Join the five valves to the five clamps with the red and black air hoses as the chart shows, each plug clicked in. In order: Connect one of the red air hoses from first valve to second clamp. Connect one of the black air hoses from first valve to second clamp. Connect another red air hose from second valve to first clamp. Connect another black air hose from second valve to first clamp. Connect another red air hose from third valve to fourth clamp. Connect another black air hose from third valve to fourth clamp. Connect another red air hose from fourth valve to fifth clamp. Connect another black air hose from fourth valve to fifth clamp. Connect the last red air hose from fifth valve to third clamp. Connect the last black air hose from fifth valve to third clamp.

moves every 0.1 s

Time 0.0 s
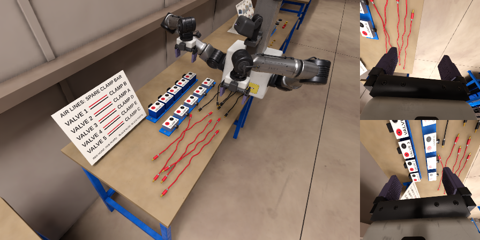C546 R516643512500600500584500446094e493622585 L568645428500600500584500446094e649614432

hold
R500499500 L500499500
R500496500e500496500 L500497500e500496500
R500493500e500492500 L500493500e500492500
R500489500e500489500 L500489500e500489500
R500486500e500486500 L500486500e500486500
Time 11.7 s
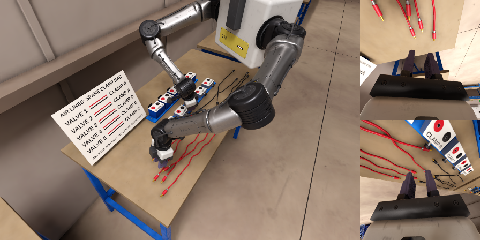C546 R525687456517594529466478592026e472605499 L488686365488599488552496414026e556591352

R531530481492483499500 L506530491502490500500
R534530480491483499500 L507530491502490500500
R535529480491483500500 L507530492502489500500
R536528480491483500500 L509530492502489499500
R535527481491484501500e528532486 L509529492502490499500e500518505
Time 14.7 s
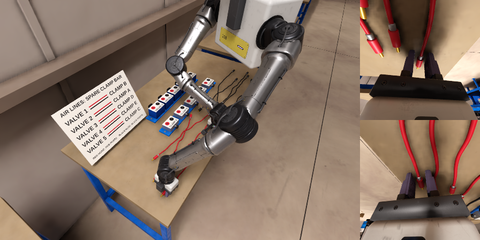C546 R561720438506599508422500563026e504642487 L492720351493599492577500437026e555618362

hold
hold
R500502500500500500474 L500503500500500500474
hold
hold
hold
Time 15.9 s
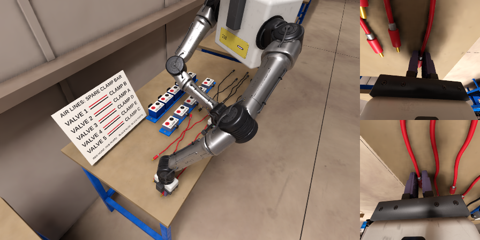C546 R561720438506600508422500563013e504642486 L492720351494600492577500437013e554618362

R498486501499498499500 L500487500500498500500
R494483501496496499500 L499485498502495499500
R489482503492493500500 L499485498505492499500
R484479506489491500500 L499482500508489499500
R476478510488489501500 L500480500510487498500
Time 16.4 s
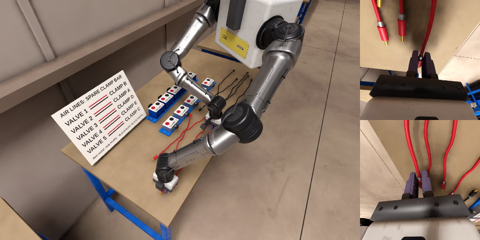C546 R556711440507600498417507555013e495636490 L492712351495600498584503446013e557613358

R469477514488488501500 L501479500511486498500
R464479518487487502500 L504481503512486498500e509490491
R460481520487488502500 L507483505513486499500
R458485522488488502500 L509487507513487499500
R456488524488488502500 L513491509513487499500
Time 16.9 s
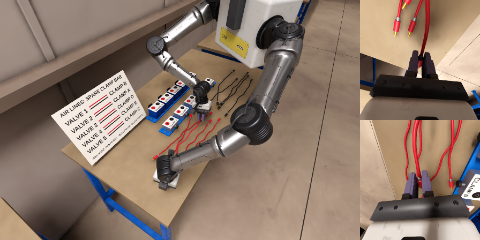C546 R537700449506597476406514532013e476623508 L495703353496598519595510470012e562609353

R456490526487488502500 L515494513514487499500
R456491527487488502500 L516497515515487500500
R458493526487489501500 L515500519515488500500
R460493524486489501500 L516502523514488501500
R463493522486489501500 L514502529514488502500
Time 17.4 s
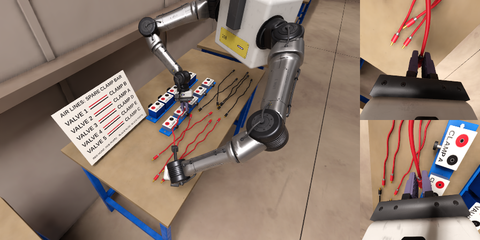C546 R514696463511589455402516508013e466610536 L503701362489590542599514497012e574612348

R465493518485490500500 L512502534515488503500e520508495
R467493515485490499500 L509502540516489504500e518509497
R470492512485490499500 L506502544516490504500
R472491508484490499500 L504500547516490505500
R474492506484490498500 L503499549515490505500
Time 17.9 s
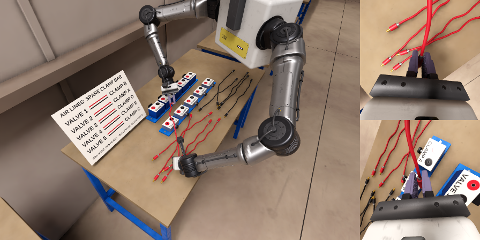C546 R497691470522573435402516484013e466602556 L507702383473574561596518521012e584618347

R476492504485490498500 L503497552515489505500
R477492503485489498500 L502495553515489505500
R480493501486489497500 L502494554515489505500
R482493499486488496500 L502493555514489505500
R485494497487488495500 L502492554514489505500e510524513
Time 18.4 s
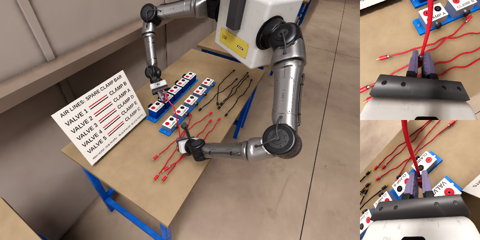C546 R486687471540552424409513461013e467602561 L508700412453553571588517545012e591629351

R486494496487488495500 L502491555514489504500e511527517
R487495496487490495500 L501491554513489504500e514533522
R487496499487492495500e505519496 L501490554512490504500e516537527
R487497503487495495500 L501490554511490505500e515538531
R485497507487498495500 L500490554511490505500e515539537
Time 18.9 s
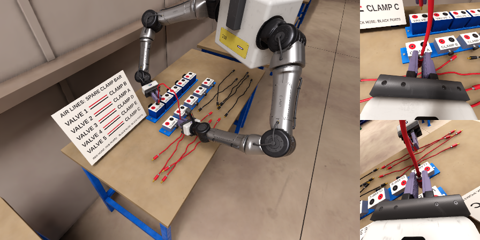C546 R478685471557529423418509443013e468610558 L509694441436532570576511564012e598646364

R484499509488500496500 L498493554510491505500
R483501510489503498500 L497495553510493505500
R485504507491504499500 L496499549510493504500
R488506503493504500500 L495503543509494503500
R492507498495503501500 L495506534507495502500
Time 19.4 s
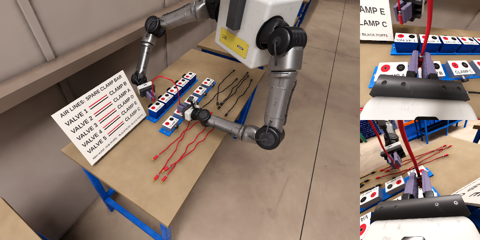C546 R470686475554512417416502445013e472618559 L507693468425514565566504575012e605666391

R495508496497503501500 L495507524505496500500
R497508496 L497508514503497500500
R499509498 L499509506
R500507499 L500508501
hold
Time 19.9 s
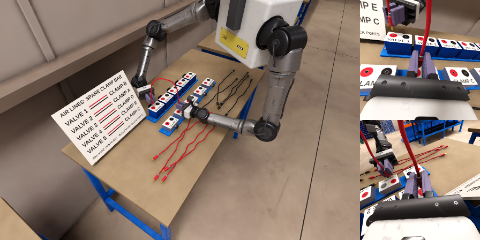C546 R469690473552510415415500448013e473623557 L505697475422510562562500578012e609671405

R500501500
L500501500
R500501500
hold
hold
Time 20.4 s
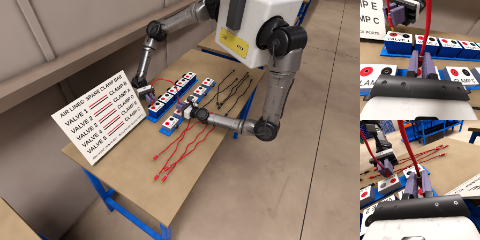C546 R469690473552510415415500448013e474623557 L505697475422510562562500578012e609671406

hold
R501504500499500500500 L501506500501500501500
R502508500498500499500 L502511499502500502500
R503508501 L503510500
R501506501 L501506500
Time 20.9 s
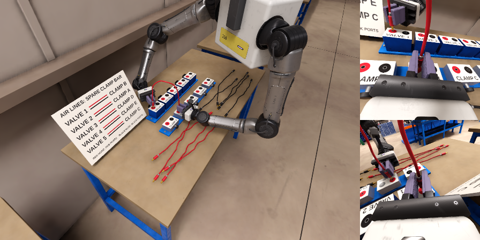C546 R470693474552508415415500448013e475626555 L506701474422508562563500578012e612672411

R499503499
R499502499 L499502500
R501503500 L500503500
R501503500 L500503500
R500504500 L501504500
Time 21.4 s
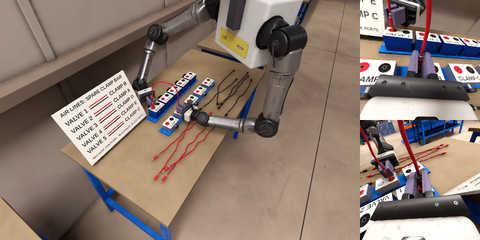C546 R469694474552508415415500448013e475627554 L506702474422508562562500578012e612673413

R501505500501500500500 L501505499
L502505499499500499500
hold
hold
R500505501 L501505499
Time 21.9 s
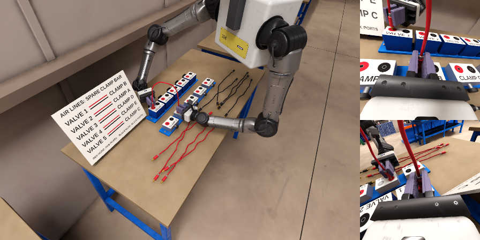C546 R469695473552508415415500447013e475627554 L506703475422508562562500578012e612673414

R500508501 L501508499
R500510501501501501500e500502495 L501509499
R501510501e500502495 L501509498
R501511501e502503497 L501511498498499498500
R501510502502500501500 L501511498498499498500
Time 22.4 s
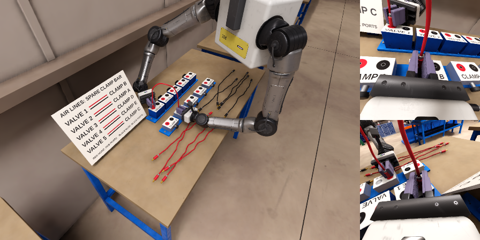C546 R469697474552508415415500448013e476629552 L506705475422508562562500578012e612673415

L502509498
hold
hold
R500504501 L501503499
R500500500501501501500 L500500500499500499500
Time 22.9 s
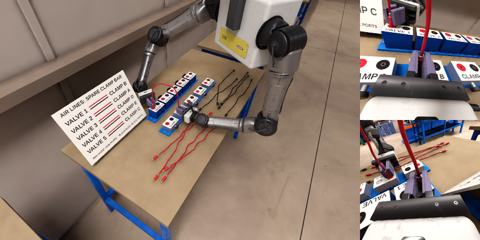C546 R469697473552508415415500447013e476629552 L506705475422508562562500578012e613673416

R500499500 L500499500
hold
hold
R499499500500500500514 L500499500500500500514
hold
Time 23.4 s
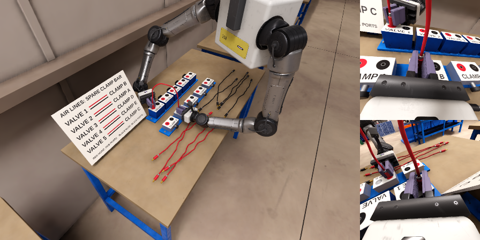C546 R469697473552509415415500448013e475628552 L506705475422508562562500578012e612673415

hold
hold
hold
hold
hold
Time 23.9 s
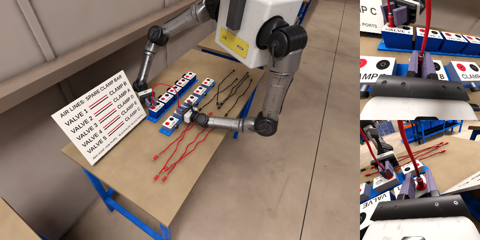C546 R469697473552509415415500448027e475628552 L505705475422508562562500578013e612673415

hold
hold
hold
R498499503 L503500497
R495498509 L509498493e507497490
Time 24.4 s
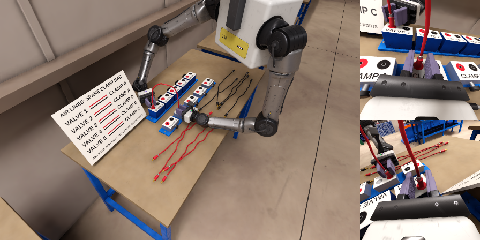C546 R468697474552509415415500448027e475628553 L506704474422508562562500578026e613673415

R494493514498501498500 L514497491499502501500
R496487515496502496500 L517496492496505502500
R501481517494503494500 L521495494494509503500
R505477518492504492500 L527493493492511505500
R510477520491505490500 L533492491491513505500
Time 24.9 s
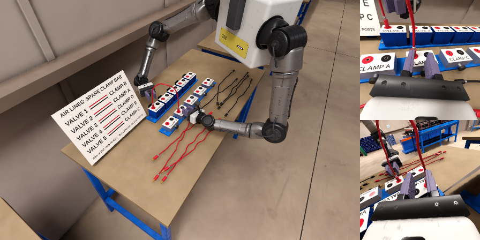C546 R468688483547495412412504453027e477626562 L518701470431511571572512568026e617669402

R516477521492504489500 L538492491490514505500
R523480519493504488500e508493528 L540492490489515505500
R528482516494504487500 L543492490489516504500
R535487511497503487500 L544492489489516504500
R541490507499503487500 L545492489489516504500
